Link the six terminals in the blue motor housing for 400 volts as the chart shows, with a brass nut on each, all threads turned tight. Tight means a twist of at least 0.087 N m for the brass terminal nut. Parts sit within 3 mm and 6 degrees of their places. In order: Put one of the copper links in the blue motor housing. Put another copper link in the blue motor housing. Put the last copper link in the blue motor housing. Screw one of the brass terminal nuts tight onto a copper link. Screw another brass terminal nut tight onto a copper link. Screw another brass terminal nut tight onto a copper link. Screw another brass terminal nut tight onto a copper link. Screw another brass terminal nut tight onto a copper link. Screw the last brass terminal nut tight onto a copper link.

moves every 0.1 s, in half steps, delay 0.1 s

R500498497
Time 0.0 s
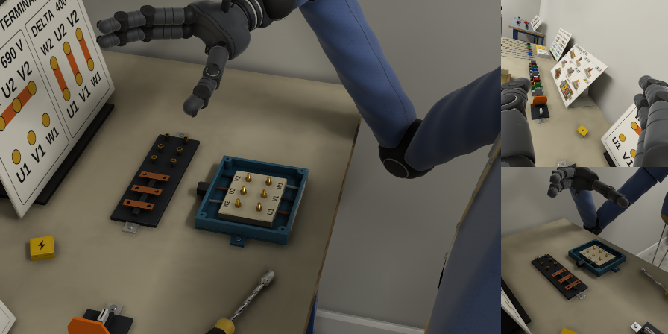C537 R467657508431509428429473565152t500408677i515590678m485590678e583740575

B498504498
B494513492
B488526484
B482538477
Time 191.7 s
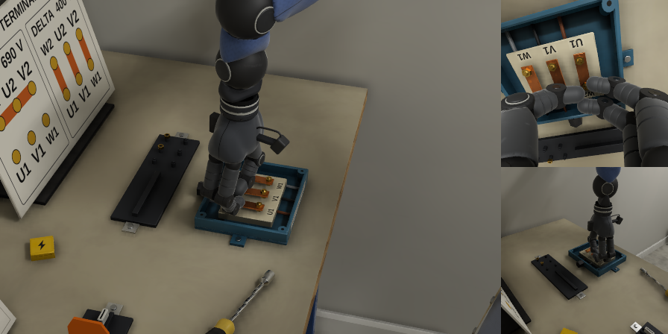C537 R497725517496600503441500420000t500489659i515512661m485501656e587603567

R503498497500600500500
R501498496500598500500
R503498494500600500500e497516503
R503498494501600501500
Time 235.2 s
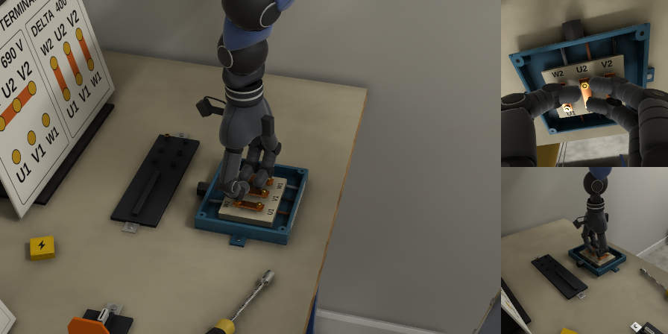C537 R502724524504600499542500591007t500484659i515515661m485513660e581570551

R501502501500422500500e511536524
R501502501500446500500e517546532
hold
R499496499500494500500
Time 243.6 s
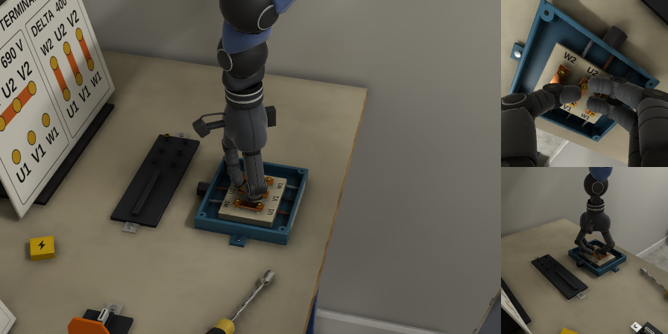C537 R502725525504600501476500597007t500485659i515514660m485514660e581573554

R500498497500504500500e505520513
R500498497500506500500t500505500i500495500m500495500e509530520
R500498497500508500500t500502498i500497498m500499499e509532520
R501500496500518500500t500507494i500493495m500496497e515544525
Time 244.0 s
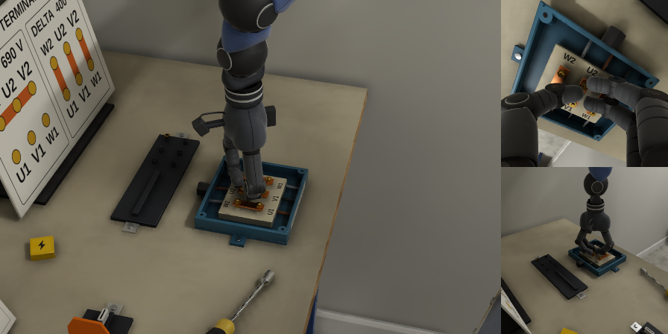C537 R502725525504600501479500598001t500487660i515512661m485509660e583576555

R500500494500542500500t500513490i500488492m500492494e521562533
R500498494500566500500t500515489i500486492m500490494
R498498493501586499500m500493496
R498498493501598499500t500516490i500484492m500496499
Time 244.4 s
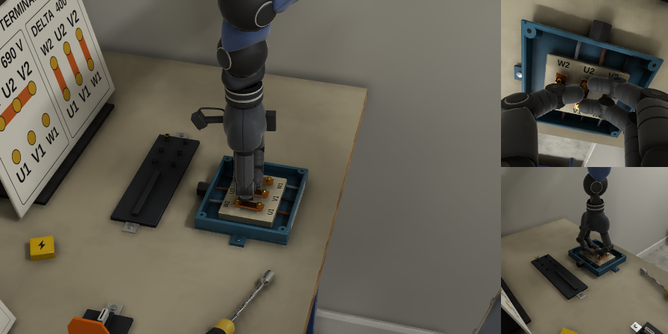C537 R502725524504600499513501599000t500488659i515513661m485502655e586585561

R497498492503604500500
R497498494501602501500m500496498e516530515
R497500494500602500500t500516489i500482491m500495498
R497500494500602500500
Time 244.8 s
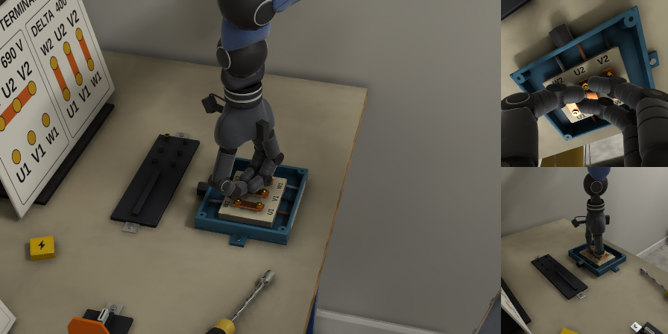C537 R502725523503600497576500565000t500489660i515513662m485502656e588591564

R496500496500602500500e516530515
R496500496500602500500
R496500496500602500500
R494500497500602500500e516526512
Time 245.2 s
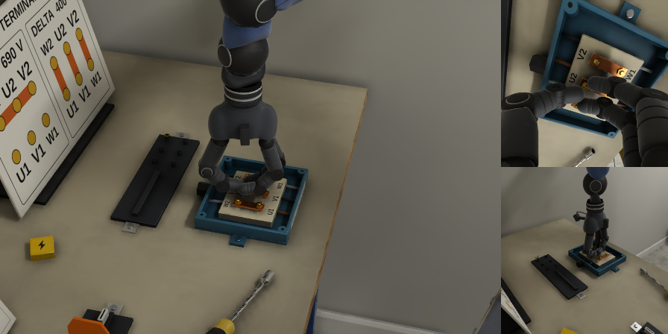C537 R500725523500600496600500497000t500489660i515513662m485501656e591596566

R496500499501602501500e510518507
R496500499501598501500e506506503
R496500499500594500500
R497500500500592500500e506514505
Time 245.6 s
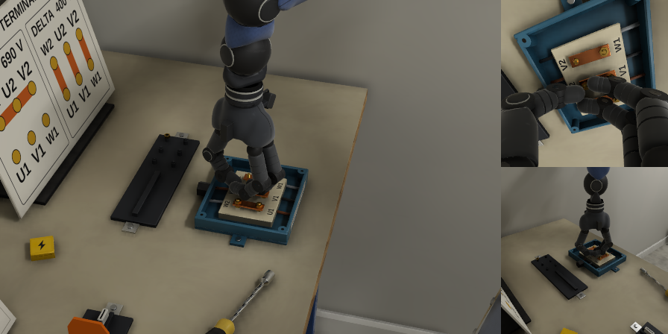C537 R499725523497600497573500432000t500489660i515513662m485501656e593599567

R497500500500594500500t500517488i500481489m500495497
R497500500501596501500
R499500499501598501500e503518506
R500500500500598500500
